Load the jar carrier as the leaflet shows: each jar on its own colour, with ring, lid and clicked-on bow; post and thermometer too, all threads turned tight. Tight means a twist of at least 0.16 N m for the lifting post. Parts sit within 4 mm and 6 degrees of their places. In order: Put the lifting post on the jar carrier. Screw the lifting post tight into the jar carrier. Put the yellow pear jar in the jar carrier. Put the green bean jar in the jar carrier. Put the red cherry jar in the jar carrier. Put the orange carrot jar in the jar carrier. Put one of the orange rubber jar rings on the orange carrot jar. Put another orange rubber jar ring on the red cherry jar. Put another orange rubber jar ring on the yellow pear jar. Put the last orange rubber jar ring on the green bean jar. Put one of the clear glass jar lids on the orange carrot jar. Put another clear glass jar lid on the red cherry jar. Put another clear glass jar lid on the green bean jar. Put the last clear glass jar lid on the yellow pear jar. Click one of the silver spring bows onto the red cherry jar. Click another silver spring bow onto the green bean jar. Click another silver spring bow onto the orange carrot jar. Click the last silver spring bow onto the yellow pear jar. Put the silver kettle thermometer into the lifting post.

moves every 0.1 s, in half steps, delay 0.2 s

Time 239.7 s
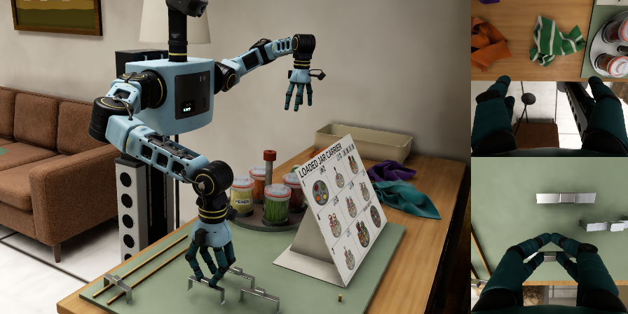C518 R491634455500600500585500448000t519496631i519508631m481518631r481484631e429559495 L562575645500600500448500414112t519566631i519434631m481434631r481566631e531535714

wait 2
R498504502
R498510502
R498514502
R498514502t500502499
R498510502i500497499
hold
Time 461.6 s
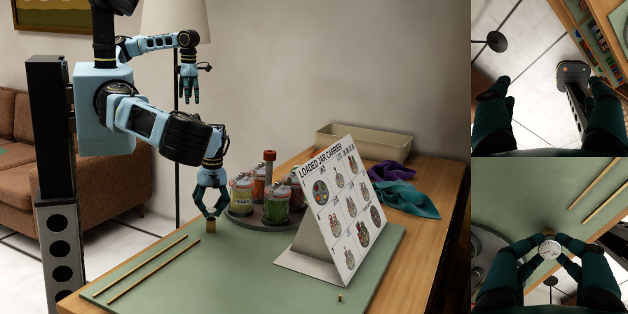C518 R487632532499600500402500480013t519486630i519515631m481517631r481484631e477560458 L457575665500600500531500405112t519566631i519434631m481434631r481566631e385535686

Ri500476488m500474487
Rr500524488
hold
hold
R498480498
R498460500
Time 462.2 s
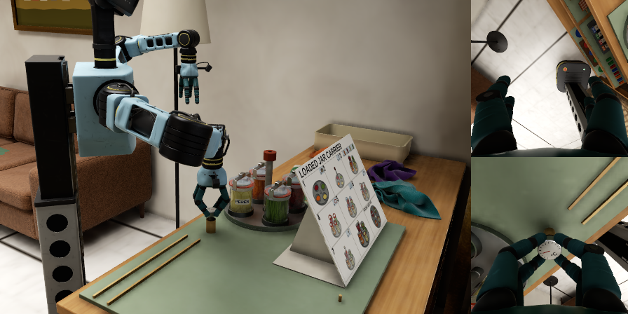C518 R487632532499600500402500480009t520488630i519514630m481515630r481486630e477560458 L457575665500600500531500405112t519566631i519434631m481434631r481566631e385535686

R500432500
R503412504
R517398513
R534392528
R553394543500502500500e543458545
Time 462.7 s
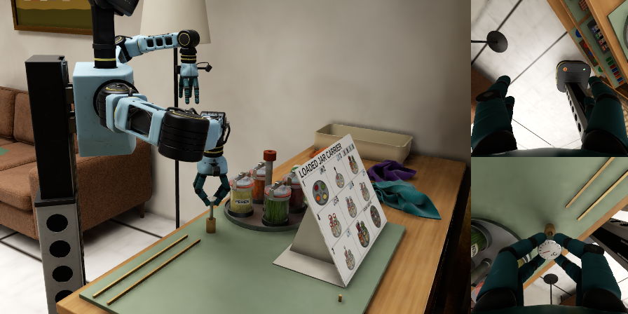C518 R487622533500600500402500481009t520488630i519514630m481515630r481486630e476557457 L457575665500600500531500405112t519566631i519434631m481434631r481566631e385535686

R567398557
R575402564
R580406569
R580408569
R582412570
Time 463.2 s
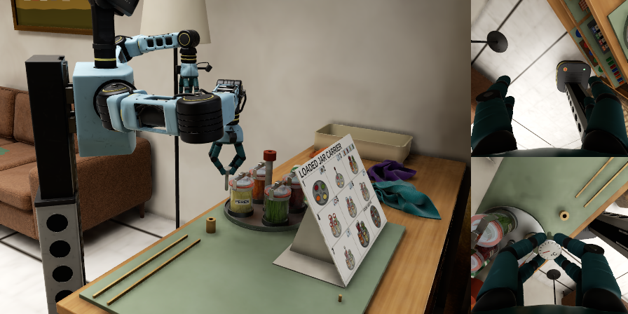C518 R499601542499600500402500481009t520488630i519514630m481514630r481486630e483550465 L457575665500600500531500405112t519566631i519434631m481434631r481566631e385535686

R582414570
R584418572
R586422572e531462600
R584432570e522460600
R575450564499502496500e517472594
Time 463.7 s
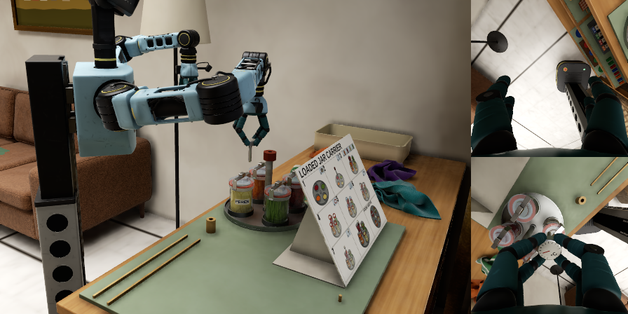C518 R516584556499600500402499481009t520488630i519514630m481514630r481486630e493543483 L457575665500600500531500405112t519566631i519434631m481434631r481566631e385535686

R563472554t498514494i501476488m501475487r501524488e513486581
R543500535i501476488m501475487r501524488e507498552
R526518518i501476488m501475487r501524488
R511522506i501476488m501475487r501524488
R504514499502500498500i501476488m501475487r501524488
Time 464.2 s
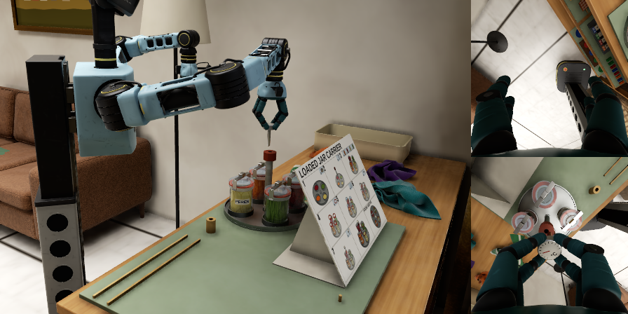C518 R529577568499600499402499482009t519488630i519514630m481514630r481486630e496538500 L457575665500600500531500405112t519566631i519434631m481434631r481566631e385535686

Ri502476488m502475487r502524488
Ri502476488m502475487r502524488
Ri502476488m502475487r502524488
Ri502476488m502475487r502524488
Ri502476488m502475487r502524488
Ri502476488m502475487r502524488
Ri502476488m502475487r502524488
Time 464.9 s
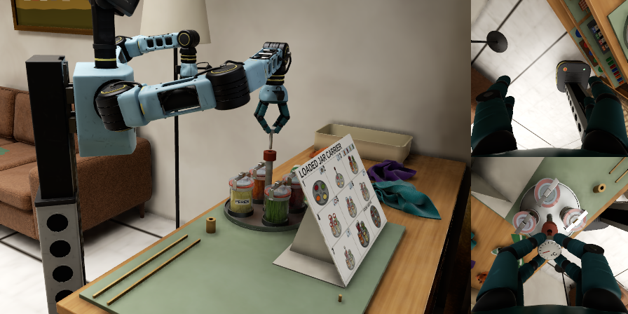C518 R530579569500600500402500482009t519488630i519514630m481514630r481486630e497539501 L457575665500600500531500405112t519566631i519434631m481434631r481566631e385535686

Ri502476488m502475487r502524488
Ri502476488m502475487r502524488
Ri502476488m502475487r502524488
Ri502476488m502475487r502524488
Ri502476488m502475486r502524488
R497498496i502476488m502475486r502524488
Ri502476488m502475487r502524488
Ri502476488m502475487r502524488
Ri502476488m502475487r502524488
Ri502476488m502475487r502524488
Ri502476488m502475487r502524488
Ri502476488m502475487r502524488
R499500496i502476488m502475487r502524488
R499504496t498514494i502476488m502475487r502524488
R499510496i502476488m502475486r502524487
R500512498500498500500i503476488m502475487r503524488
R498512498i503477488m503475487r503524488
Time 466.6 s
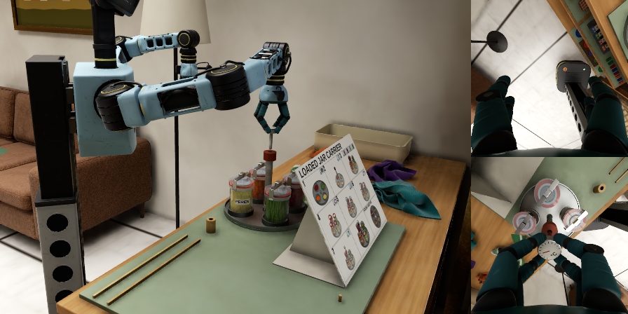C518 R530580568500600500402500482009t519488630i519514630m481514630r481486630e497539501 L457575665500600500531500405112t519566631i519434631m481434631r481566631e385535686

R498512498i503477488m503475487r503524488
R498512498i503477488m503475487r503524488
R497512496i503477488m503475486r503524487
R497510496i503477488m503475486r503524487
Ri503477488m503475486r503524487
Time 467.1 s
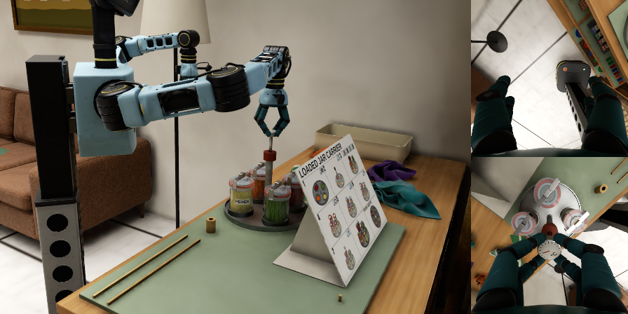C518 R531582569500600500402500481009t519488630i519514630m481514630r481486630e497540501 L457575665500600500531500405112t519566631i519434631m481434631r481566631e385535686

Ri503476488m503475486r503524487
Ri503476488m503475487r503524488
Ri503477488m503475487r503524488
Ri503477488m503475486r503524487
R500502498i503477488m503475486r503524487
R500514498i503476487m503475486r503524487
R500530500500502500500i503476488m503475487r503524488
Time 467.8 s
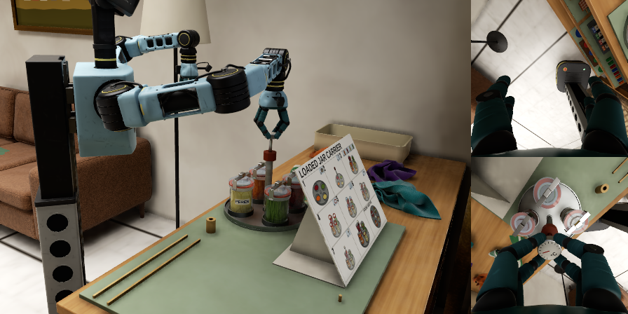C518 R530584568500600500402500481009t519488630i519514630m481514630r481486630e497541500 L457575665500600500531500405112t519566631i519434631m481434631r481566631e385535686

R498542500i503477488m503475487r503524488
R498548498i503477487m503475486r503524487
R498546498i503477487m503475486r503524487
R497542496t499510496i503482491m502481490r503519491
Rt499504499i501494498m501493498r501507498
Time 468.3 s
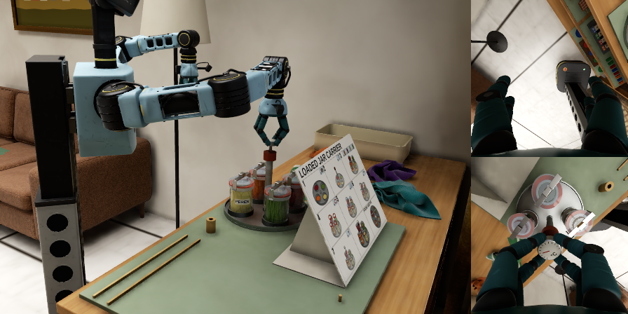C518 R531590569500600500402500482009t519488630i519513630m481514630r481486630e497544500 L457575665500600500531500405112t519566631i519434631m481434631r481566631e385535686

R497514496t500499500i500501500m500501500r500499500
Rt500497500i500503500m500503500r500497500
Rt500495500i500504500m500504500r500495500
Rt499490500i500509500m500509500r500491500
Rt499489500i500510500m500509500r500490500
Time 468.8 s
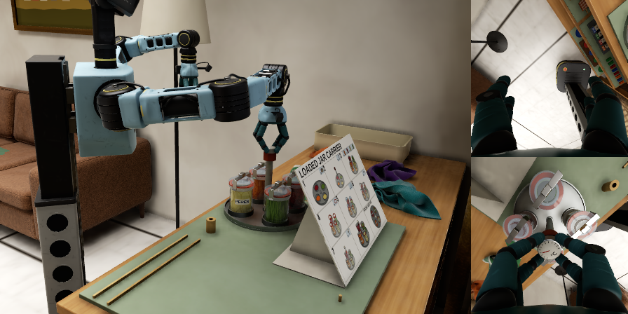C518 R530595569500600500402500482015t520485630i519516630m481517630r481483630e498546499 L457575665500600500531500405112t519566631i519434631m481434631r481566631e385535686

Rt499493500i500506500m500505500r500495500
Rt500498501i500502501
Ri500499501m500499501r500501501
Rt500501500
hold
Rr500501500
hold
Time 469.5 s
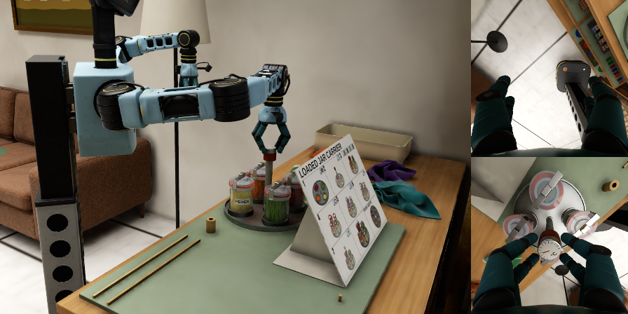C518 R531595569500600500402500482032t519476631i519524631m481524631r481476631e498546499 L457575665500600500531500405112t519566631i519434631m481434631r481566631e385535686

hold
R498488498t500488501i500512500m500512500r500488500
R498478498t500476501i500524500m500524500r500476500
R495472497t500469500i500532500m500532500r500468500
R491474494m500525499
R479476486t500488499e495484487
R467478478i500506499
R451476468
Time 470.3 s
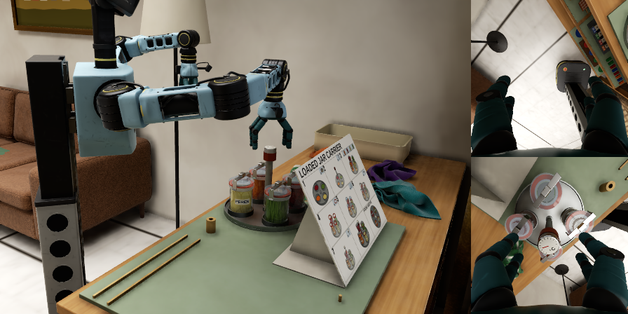C518 R530591568500600500402500482094t519444631i519554632m481554632r481446632e497545499 L457575665500600500531500405112t519566631i519434631m481434631r481566631e385535686

R436476461
R425474455
R420474450
R415474448
R415476448e475490442
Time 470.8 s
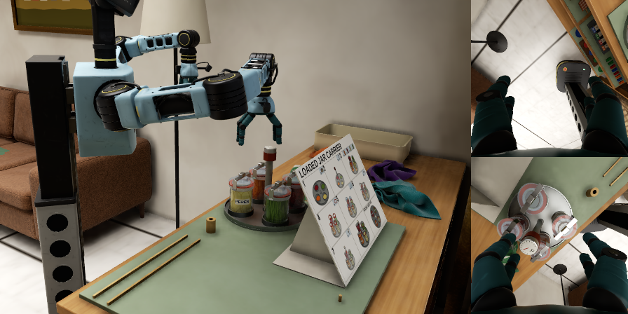C518 R519586562501600500402501482099t519442631i519558631m481558631r481443631e495543491 L457575665500600500531500405112t519566631i519434631m481434631r481566631e385535686

R415476448
R418478450
R425482455
R436486461
R452492470
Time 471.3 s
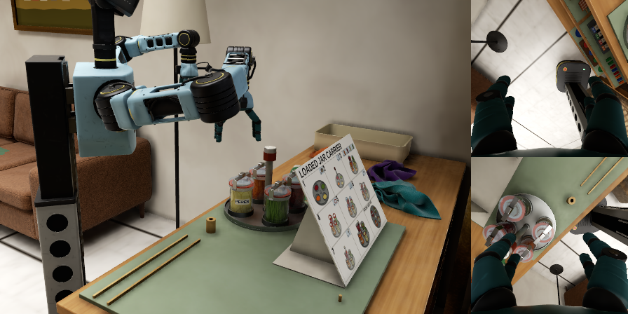C518 R504582553501600500402501482099t519442631i519558631m481558631r481442631e490541479 L457575665500600500531500405112t519566631i519434631m481434631r481566631e385535686

R465496478
R479500488
R489500494
hold
hold
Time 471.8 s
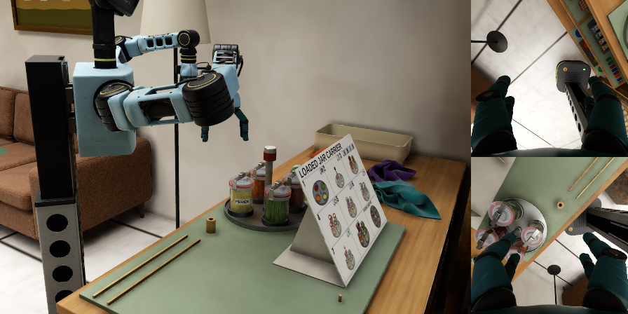C518 R495581547501600500402501482099t519442631i519558631m481558631r481442631e487541473 L457575665500600500531500405112t519566631i519434631m481434631r481566631e385535686

hold
hold
hold
hold
hold
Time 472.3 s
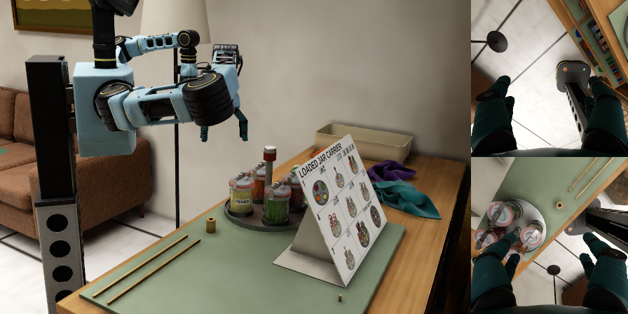C518 R495581547500600500402500482099t519442631i519558631m481558631r481442631e487541473 L457575665500600500531500405112t519566631i519434631m481434631r481566631e385535686

hold
hold
hold
hold
hold
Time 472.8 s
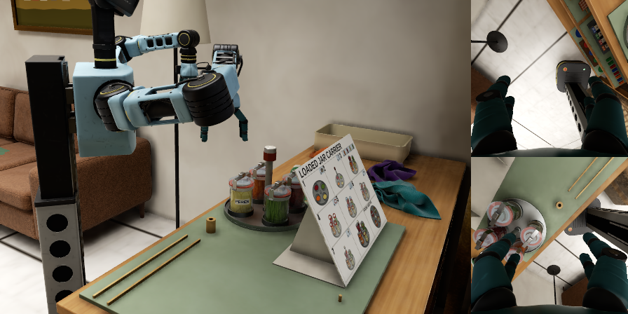C518 R495581547500600500402500482099t519442631i519558631m481558631r481442631e487541473 L457575665500600500531500405112t519566631i519434631m481434631r481566631e385535686

done
